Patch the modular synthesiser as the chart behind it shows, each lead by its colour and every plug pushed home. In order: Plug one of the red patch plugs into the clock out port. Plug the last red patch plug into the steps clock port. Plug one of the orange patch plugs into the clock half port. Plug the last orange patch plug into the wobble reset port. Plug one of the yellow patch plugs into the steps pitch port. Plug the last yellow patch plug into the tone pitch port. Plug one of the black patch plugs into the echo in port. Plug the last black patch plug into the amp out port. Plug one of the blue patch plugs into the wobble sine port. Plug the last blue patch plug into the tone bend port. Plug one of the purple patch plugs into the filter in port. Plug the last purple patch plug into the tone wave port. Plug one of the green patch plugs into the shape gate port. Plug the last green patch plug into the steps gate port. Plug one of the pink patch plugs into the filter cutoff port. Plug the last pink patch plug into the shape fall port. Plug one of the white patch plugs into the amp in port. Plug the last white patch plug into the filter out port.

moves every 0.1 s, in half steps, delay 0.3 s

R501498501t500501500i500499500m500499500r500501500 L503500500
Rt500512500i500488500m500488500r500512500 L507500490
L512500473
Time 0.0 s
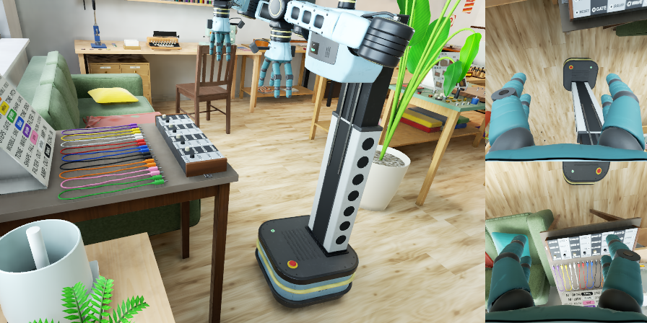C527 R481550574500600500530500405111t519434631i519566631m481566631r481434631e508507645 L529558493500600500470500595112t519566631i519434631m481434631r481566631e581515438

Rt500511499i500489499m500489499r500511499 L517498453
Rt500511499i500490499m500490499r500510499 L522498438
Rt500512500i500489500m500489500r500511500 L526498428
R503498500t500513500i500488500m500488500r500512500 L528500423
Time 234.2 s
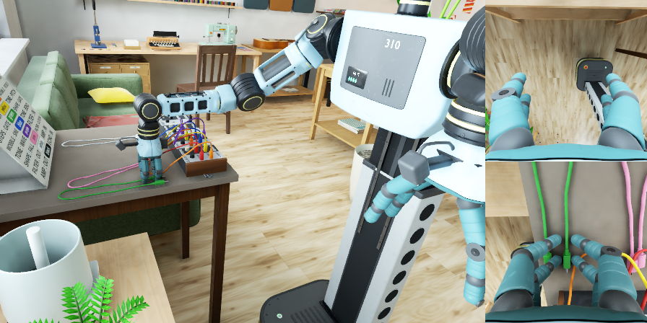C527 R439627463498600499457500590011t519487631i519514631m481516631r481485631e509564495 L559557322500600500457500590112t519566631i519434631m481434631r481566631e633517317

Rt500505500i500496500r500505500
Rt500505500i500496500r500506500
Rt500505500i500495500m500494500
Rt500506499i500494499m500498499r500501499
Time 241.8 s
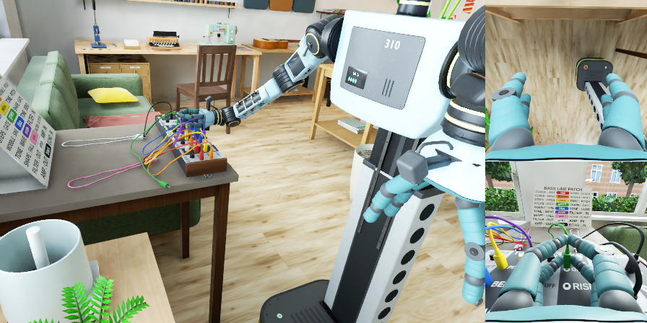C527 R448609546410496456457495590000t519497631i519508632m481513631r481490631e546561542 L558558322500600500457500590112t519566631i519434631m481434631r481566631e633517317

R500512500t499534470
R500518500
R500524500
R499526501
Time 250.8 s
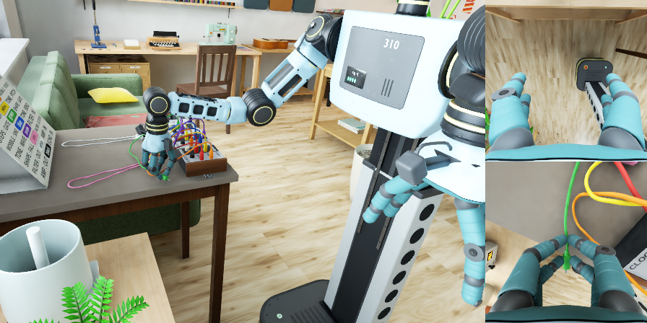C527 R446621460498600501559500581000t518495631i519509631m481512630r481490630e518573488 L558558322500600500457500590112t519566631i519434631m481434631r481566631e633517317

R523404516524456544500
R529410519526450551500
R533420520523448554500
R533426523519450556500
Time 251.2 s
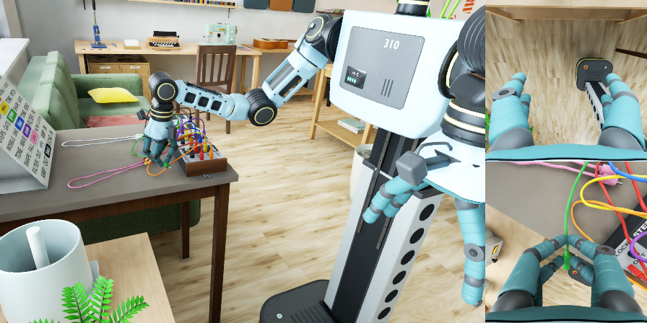C527 R447608461486599506550501587000t518495631i519509631m481512630r481490630e519574491 L558558322500600500457500590112t519566631i519434631m481434631r481566631e633517317

R538436527513450556500
R541444532511450556500e579488620
R544452538506452558500
R545458542501452558500
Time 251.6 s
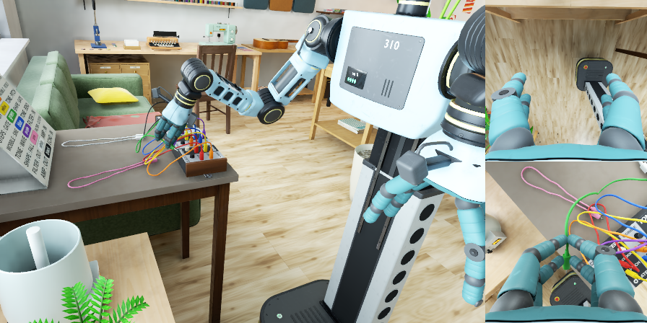C527 R452594465454588510523501597000t518495631i519509631m481512630r481490630e527577505 L558558322500600500457500590112t519566631i519434631m481434631r481566631e633517317

R548464545496454557500
R551470548494454557500
R553476552491456557500
R553482557487458559500
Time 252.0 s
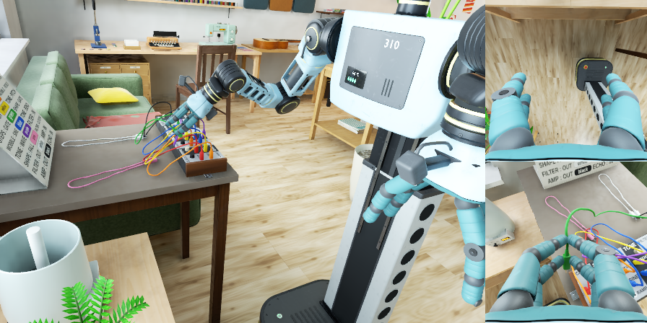C527 R458586471427568496495501600000t518495631i519509631m481512630r481490630e542574526 L558558322500600500457500590112t519566631i519434631m481434631r481566631e633517317

R556488566484460559500
R561494573481464559500
R570502587478474559500
R578514595478486556500
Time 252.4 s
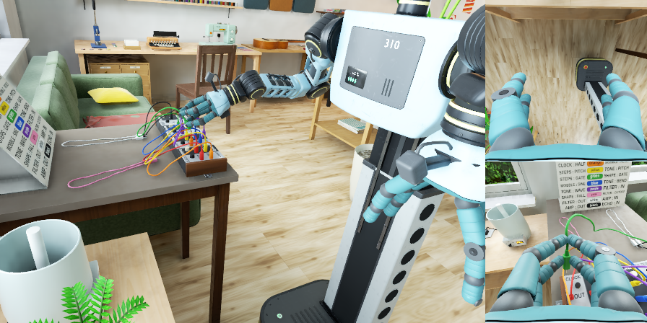C527 R466581478413541472470502595000t518495631i519509631m481512630r481490630e570563541 L558558322500600500457500590112t519566631i519434631m481434631r481566631e633517317

R583534602483496542500e602494428
R578556595
R559586571
R536606547
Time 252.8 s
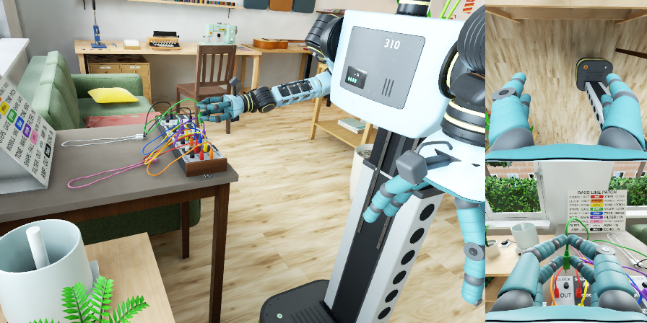C527 R477581492410508456456501590000t519495631i519509631m481512630r481490630e594554537 L558557322500600500457500590112t519566631i519434631m481434631r481566631e633517317

R518604525499500501500
R508586512
R504554504
R501526501
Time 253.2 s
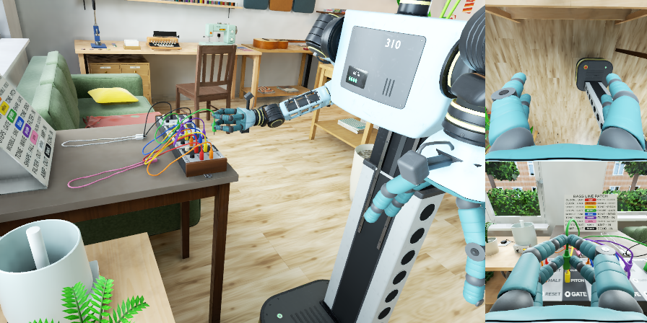C527 R486595503410500456456500590000t518495631i519509631m481512630r481490630e602555530 L558557322500600500457500590112t519566631i519434631m481434631r481566631e633517317

hold
hold
hold
R501502501
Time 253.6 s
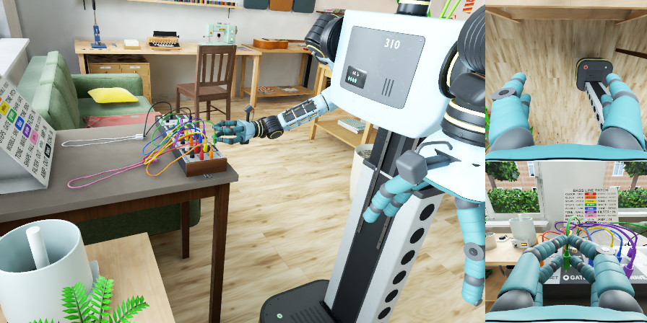C527 R487604504410500456456500590000t518495631i519509631m481512630r481490630e599560528 L558558322500600500457500590112t519566631i519434631m481434631r481566631e633517317

R503508500503500503500
R503512500504500504500
R503514500506500505500
R503514500
R503514500
R501516501
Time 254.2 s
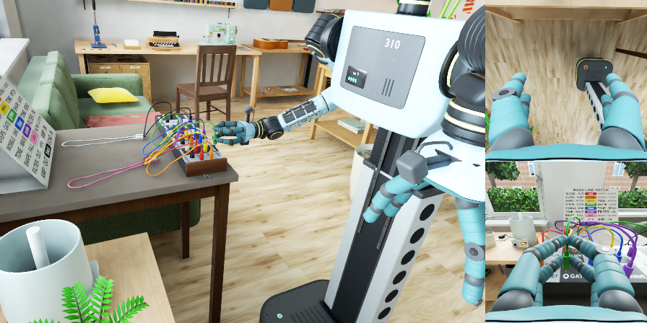C527 R487605504410500456456498590000t518495631i519509631m481512630r481490630e599561528 L558558322500600500457500590112t519566631i519434631m481434631r481566631e633517317

R501516501
R499516501
R500512503
hold
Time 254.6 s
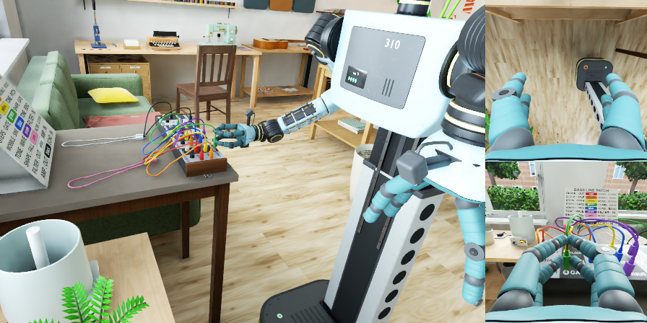C527 R487607503410499456456496590000t518495631i519509631m481512630r481490630e598562526 L558558322500600500457500590112t519566631i519434631m481434631r481566631e633517317

hold
hold
R497504500t500520489i500471483m500474486r500526485
R496504499t500516492i500477488m500480491r500520490
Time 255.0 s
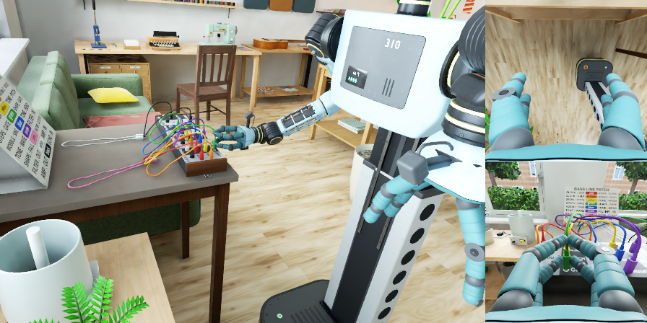C527 R487609503410499456456496590000t518495631i519509631m481512630r481490630e597563526 L558558322500600500457500590112t519566631i519434631m481434631r481566631e633517317

R494504500t500513494i500481491m500485494r500516493
R497504500t500511495i500484493m500488495r500513495
Rt500509496i500487494m500490496r500510496
Rt500508496i500488495m500492497r500509496
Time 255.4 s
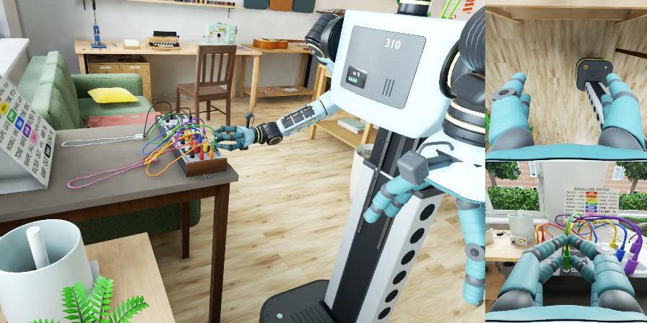C527 R487609503410499456456496590000t518495631i519509632m481512630r481490631e597563526 L558558322500600500457500590112t519566631i519434631m481434631r481566631e633517317

Rt500507497i500490496m500493498r500508497
Ri500491496m500494498r500507497
Rt500510496i500486494m500489496r500511495
Rt500522487i500469481m500471484r500529483
Rt500533475i500455461m500457465r500543464
Rt500537467i500451447m500452452r500547451
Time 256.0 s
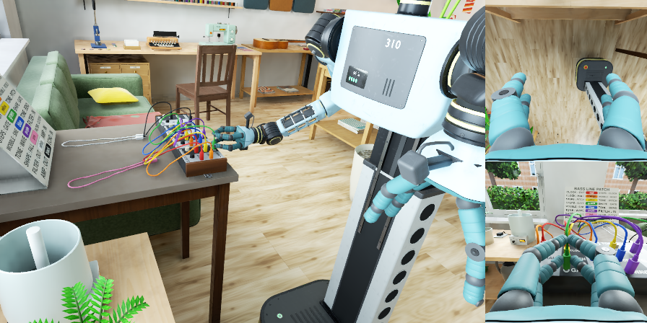C527 R487609503410499456456496590000t518495632i519509632m481513631r481490631e597564526 L558558322500600500457500590112t519566631i519434631m481434631r481566631e633517317

R499508501i500451447m500452453
R497512500t500535469i500453448
R497518500i500453449r500546452
R496522502
R496526502
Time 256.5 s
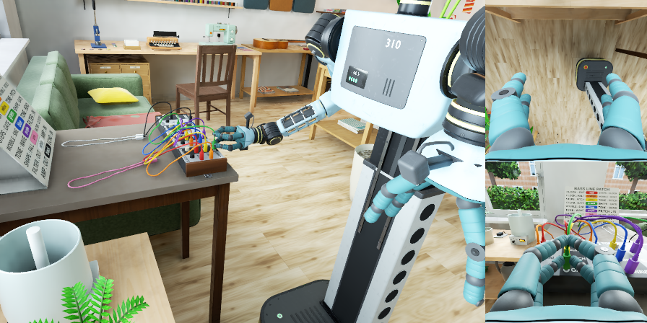C527 R487609503410499456456496590000t519498630i519507631m481511630r481491630e597564526 L558557322500600500457500590112t519566631i519434631m481434631r481566631e633517317

R496520502e495512490
hold
hold
Rt500534470
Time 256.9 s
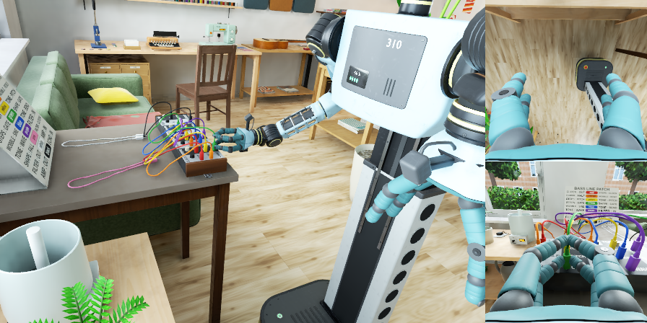C527 R487611503410498456456496590000t519498630i519507631m481511630r481491630e596565526 L559557322499600500457500590112t519566631i519434631m481434631r481566631e633517317

hold
hold
R496518502
R499518501
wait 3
